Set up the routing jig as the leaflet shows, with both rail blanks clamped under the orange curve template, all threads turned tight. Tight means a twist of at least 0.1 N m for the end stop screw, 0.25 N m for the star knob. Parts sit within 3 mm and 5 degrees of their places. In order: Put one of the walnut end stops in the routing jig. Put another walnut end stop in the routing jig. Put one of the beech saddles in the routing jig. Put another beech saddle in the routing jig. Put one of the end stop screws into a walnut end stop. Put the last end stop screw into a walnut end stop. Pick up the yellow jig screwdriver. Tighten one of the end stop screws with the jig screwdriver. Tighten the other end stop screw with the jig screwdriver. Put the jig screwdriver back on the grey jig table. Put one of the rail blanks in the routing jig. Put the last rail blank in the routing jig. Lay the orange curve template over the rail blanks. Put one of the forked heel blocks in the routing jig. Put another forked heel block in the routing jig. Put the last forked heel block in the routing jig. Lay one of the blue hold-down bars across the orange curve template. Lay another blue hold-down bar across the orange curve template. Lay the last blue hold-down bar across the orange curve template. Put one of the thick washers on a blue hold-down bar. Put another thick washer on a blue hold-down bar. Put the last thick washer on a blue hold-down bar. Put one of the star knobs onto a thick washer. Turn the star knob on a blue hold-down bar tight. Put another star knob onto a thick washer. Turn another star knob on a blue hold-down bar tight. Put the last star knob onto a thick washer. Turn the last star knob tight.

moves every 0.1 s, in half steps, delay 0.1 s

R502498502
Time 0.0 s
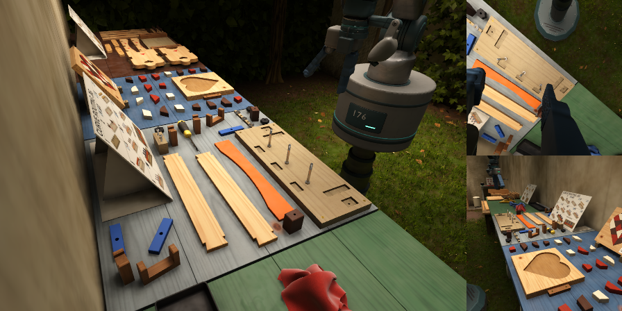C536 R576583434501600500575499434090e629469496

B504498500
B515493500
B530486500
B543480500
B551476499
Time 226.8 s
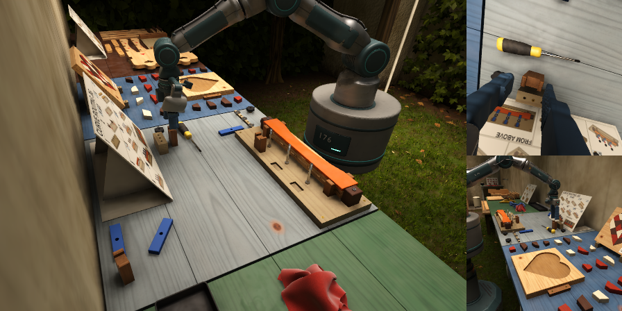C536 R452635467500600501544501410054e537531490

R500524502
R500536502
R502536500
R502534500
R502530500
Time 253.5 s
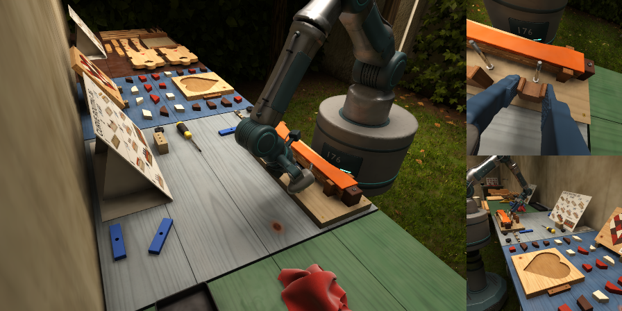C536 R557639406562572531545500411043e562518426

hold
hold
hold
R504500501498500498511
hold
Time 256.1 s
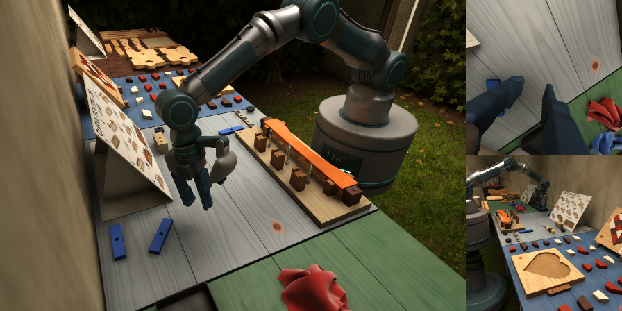C536 R489636374523597490590475463037e546535429

R393526451474472530497
R423526463481480523500
R455526477487488516500
R482518488
hold
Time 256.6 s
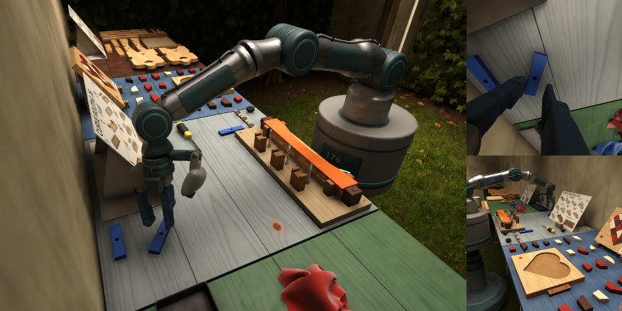C536 R466644363507597475599489488034e539553428

hold
hold
R502512498499500504500
R501526494
R503538494
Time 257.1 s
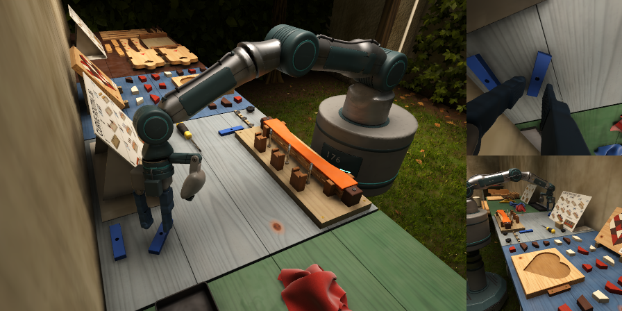C536 R465646363505596474599491487034e538554428

R502538498500500502500
R502530502
R500518502
R500506500
R502500500
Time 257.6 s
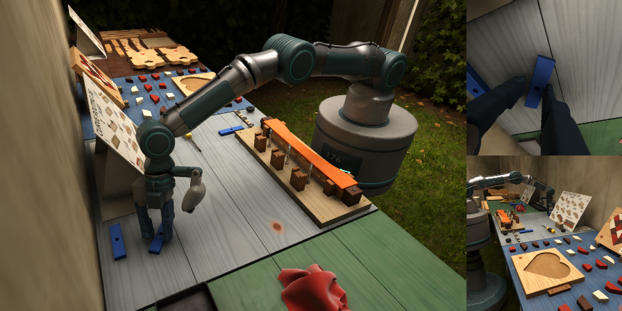C536 R464654362505597474599492487034e538559427

hold
R504498501500500500466
hold
hold
hold
hold
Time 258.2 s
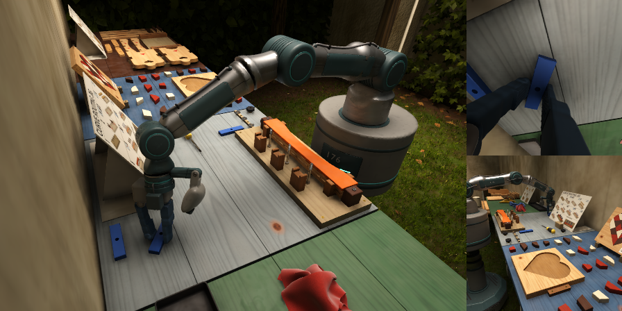C536 R464654362505597474599492487027e537560427

hold
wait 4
R506496501
hold
hold
hold
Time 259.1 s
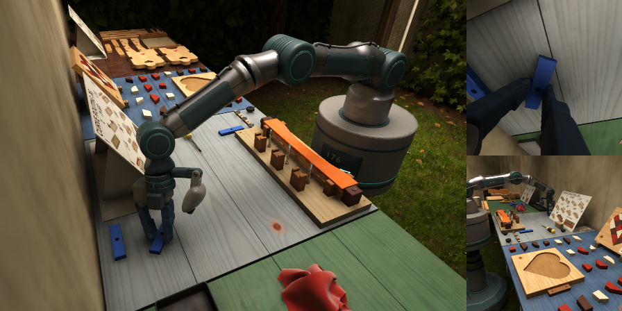C536 R465654362505597474599492487025e538560427

R504480503
R509460506500496502500
R528434515503484505500
R552422528505470505500
R581426544509452508500
R601444558511438508500
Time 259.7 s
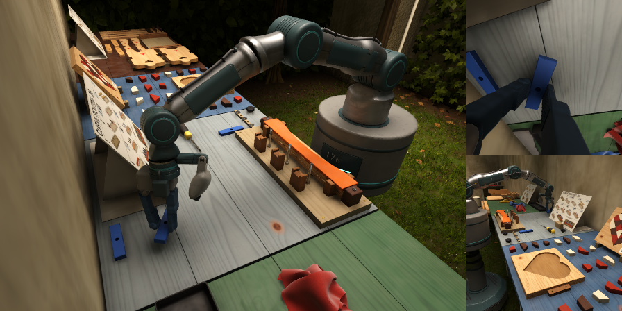C536 R469644365505597476600495497025e541546429

R614460564513430508500
R618470567513426505500
R620474567514426503500
R620474567512426500500
R620472567510426500500
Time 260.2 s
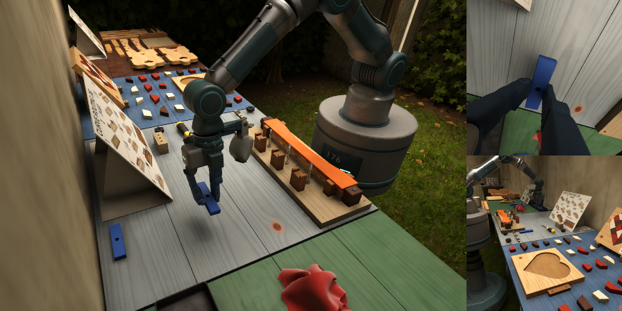C536 R493635378508599486588500547025e556518434

R619474569511424498500
R619474569511424496500
R618474567509424494500
R618474567508426491500
R617474569508426489500
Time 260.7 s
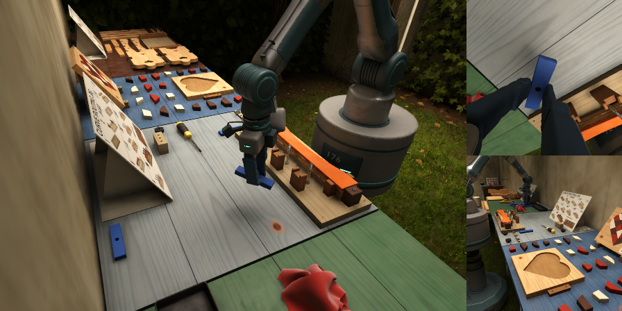C536 R525628396512599502536494593025e573500441

R620474567508426487500
R618476567507426485500
R608488563505432485500
R593500556505440485500
R566514539504460489500
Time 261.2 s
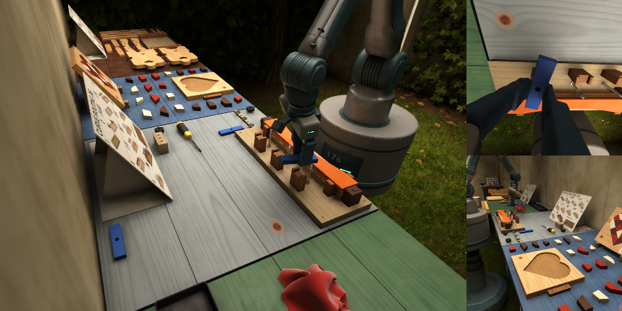C536 R552623411515598514478490597025e589489448

R539522522503476493500
R515518509
hold
hold
hold
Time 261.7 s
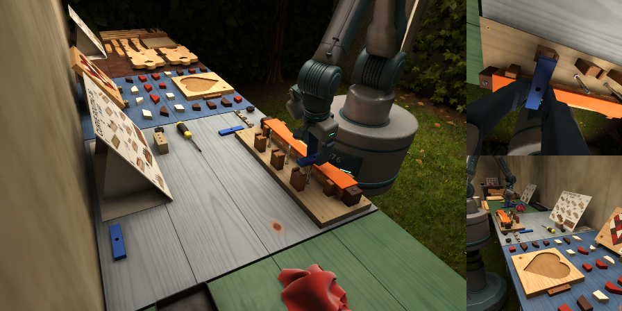C536 R563627418517596520454490588025e591489447

hold
hold
R500500500
hold
hold
hold
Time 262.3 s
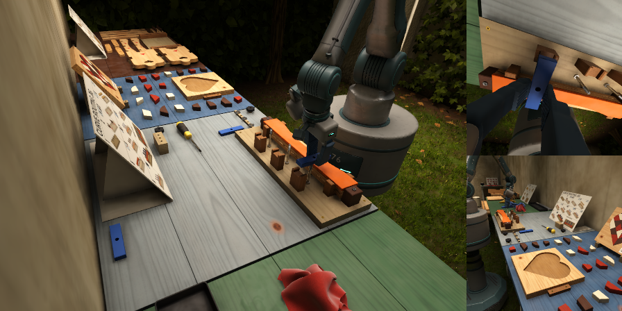C536 R563627418518596520454490588025e591489447

R500498502
R500502502
R500506502498500500500
R502510502
R501510504
R501510504
R499510504
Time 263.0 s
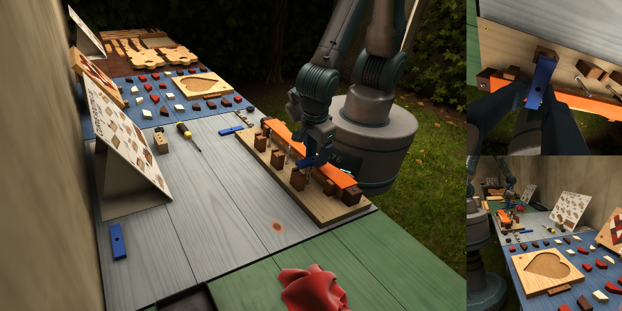C536 R563629418518596520454491588025e590490446

R500510502
R502510502498500500500
R502510502
R502510502
R500510500
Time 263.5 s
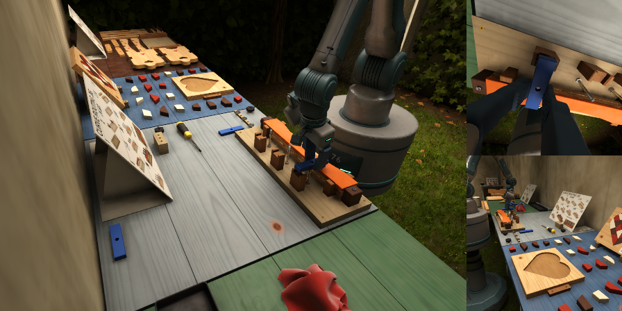C536 R563632419518597519454491588025e588491445

R502510500
R502510500500500500500
R502510502
R500510502
hold
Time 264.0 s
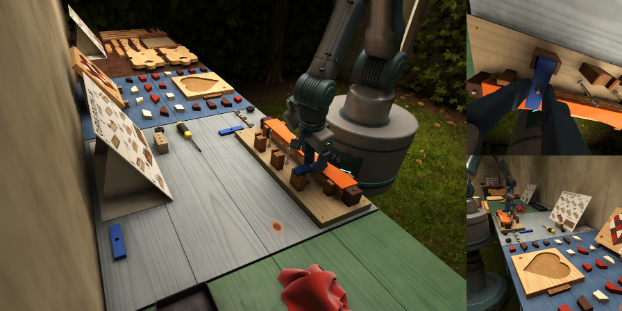C536 R563635419518597519454491588025e586492443

hold
R502498500
hold
hold
R502498502500500500510
R502498502500500500508
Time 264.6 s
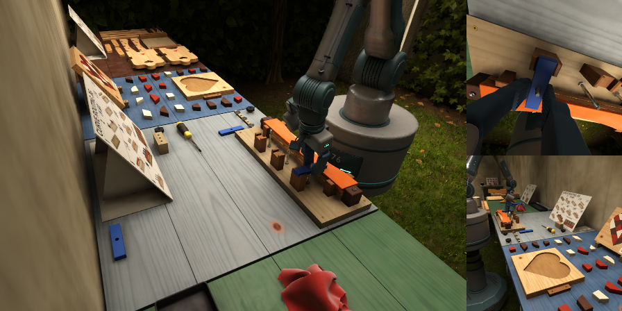C536 R563636418518597519454491588025e586493443

hold
hold
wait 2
R500476502
R496452501500504502500
R471438491502524511500
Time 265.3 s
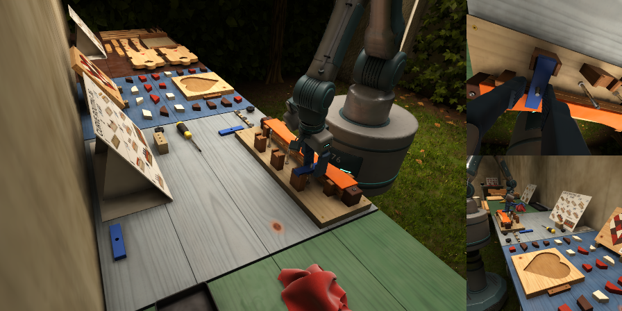C536 R562635419518596519454491588033e586492443

R443444477504546521497
R416470462505568529500
R401496455504582535496
R395514452499588536500
R393516451495590538500
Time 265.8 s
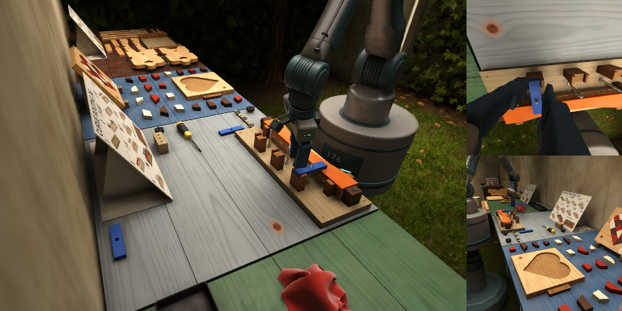C536 R547626412508598516498484599029e587491446

R393516451491590537500
R393516451489590537496
R393516451485588534500
R393516451481588535500
R393514451477588534500
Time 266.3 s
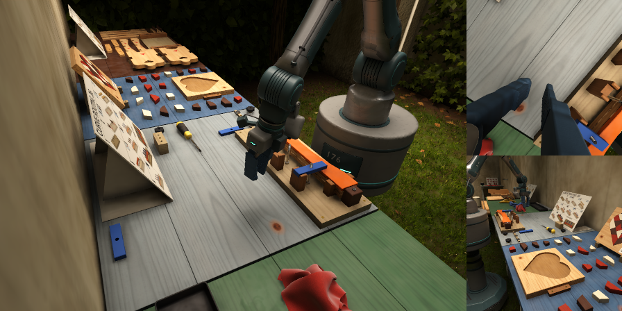C536 R520630400489599512571499570025e577499438

R395514450473588534497
R394514449469586533500
R393514451466586530500
R393514451462584529500
R393514451460584529496
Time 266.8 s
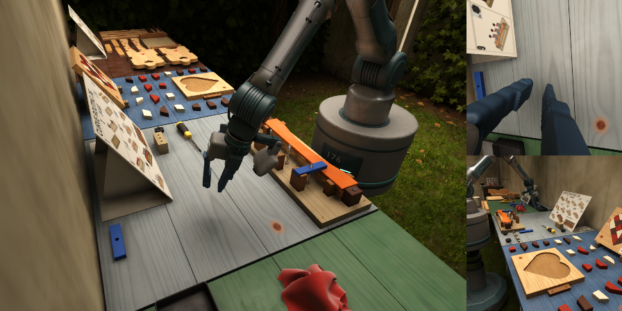C536 R492634388470595507595531498022e566510431

R395514450456582528500
R395514450454580528500
R395514450450578527500
R394514449446578527497
R393512451442576526500
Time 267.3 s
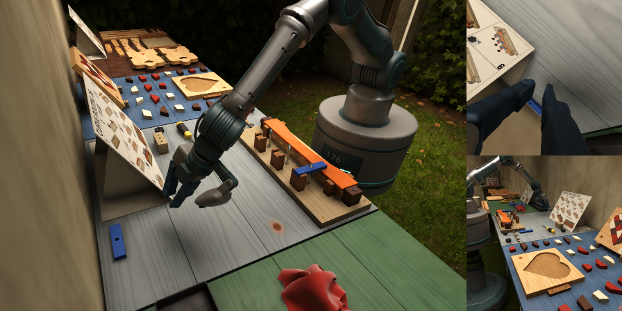C536 R468638377453588503564536432018e556526425

R395512452443572524500
R401514453443566522500
R410516457445560520500
R435518467456544516500
R459518480471526513497
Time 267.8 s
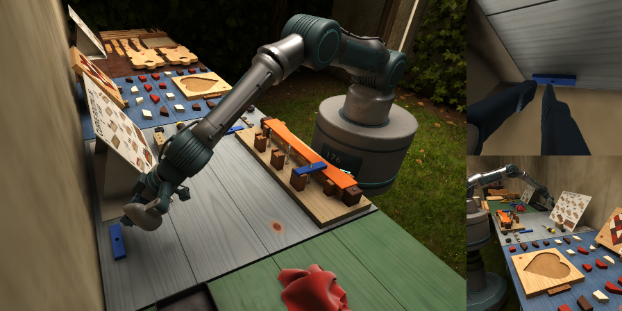C536 R439642364437577498498496400015e547549419

R483510491486512508497
R496502497495504503497
hold
R504500501500498502500
hold
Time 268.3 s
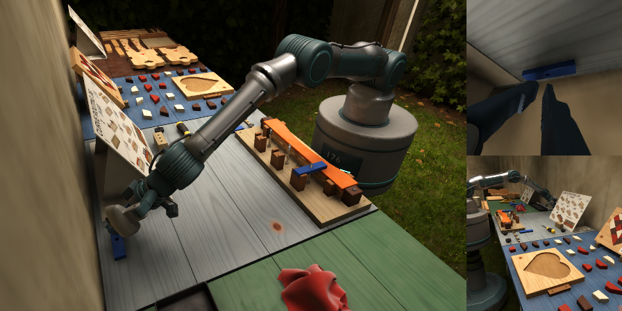C536 R433645361432574497486483402012e545557418

hold
hold
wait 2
R504494501
R506494501
hold
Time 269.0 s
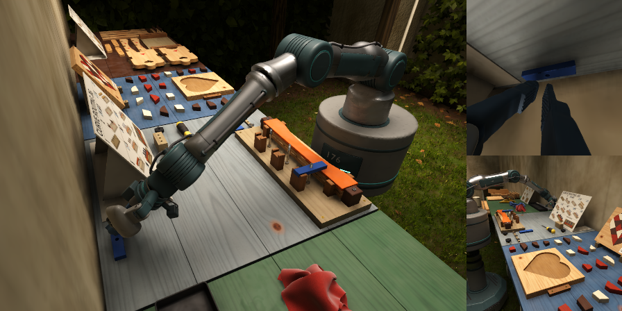C536 R433645361432573496487483402012e545557418

hold
hold
R498510500500500498500
R494520499
R494524499500500498500
